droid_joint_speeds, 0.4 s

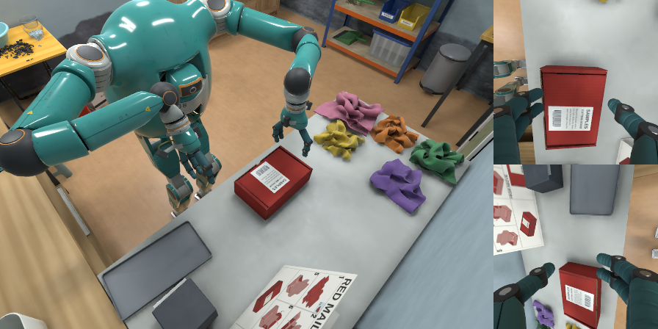R joints 87 72 -64 138 67 -88 -92, 428 -182 990, 47 -2 -88, -88 3 -47, 59, tips 0 -39 146, 12 37 146, -12 38 146. L joints 83 47 -56 97 -103 97 62, 512 123 941, 11 -1 -99, 99 -4 11, 92, tips 0 55 146, 12 -54 146, -12 -54 146. Torso joints 463. Base. Camera 823 -435 1633, -41 45 -79, 72 69 2

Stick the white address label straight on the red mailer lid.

[0.00, 0.00, 0.00, 0.00, 0.00, 0.00, 0.00, 0.52, 0.000, 0.000, 0.000, 0.000, 0.000, 0.000, 0.000, 0.000, 0.000, -0.12, 0.54, 0.21, 0.21, 0.23, 0.05, -0.29, 0.27, 0.000, 0.000, 0.000, 0.000, 0.000, 0.000, 0.000, 0.000, 0.000, 0.000, 0.000, 0.000, 0.000]
